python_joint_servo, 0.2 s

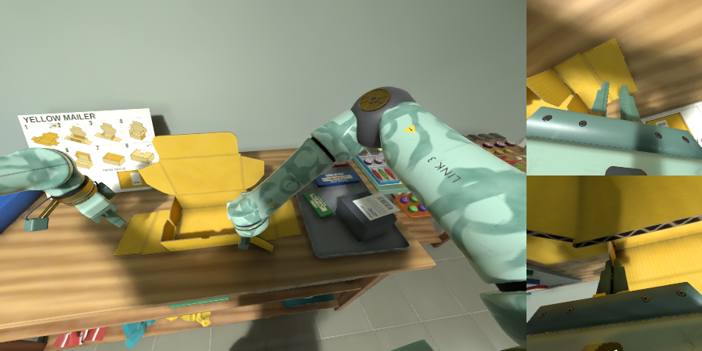R joints 111 7 -131 108 -161 81 -76, 536 -48 56, 69 -5 -72, 8 100 0, 2. L joints 116 53 -123 95 120 -74 13, 536 323 91, 8 -7 -99, 71 71 1, 19. Torso joints 276. Base. Head -13 42. Camera 172 -18 517, 72 -16 -68, -22 -98 0
right.servo_j([1.935, 0.120, -2.281, 1.886, -2.807, 1.421, -1.324])
right.gripper.move(0.002)
left.servo_j([2.027, 0.933, -2.152, 1.652, 2.087, -1.295, 0.219])
left.gripper.move(0.019)
torso.move(0.276)
base.move(0.000, 0.000, 0.000)
head.move(-0.219, 0.742)

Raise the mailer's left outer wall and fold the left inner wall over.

right.servo_j([1.923, 0.119, -2.283, 1.876, -2.810, 1.411, -1.322])
right.gripper.move(0.000)
left.servo_j([1.979, 0.860, -2.176, 1.468, 2.152, -1.307, 0.370])
left.gripper.move(0.010)
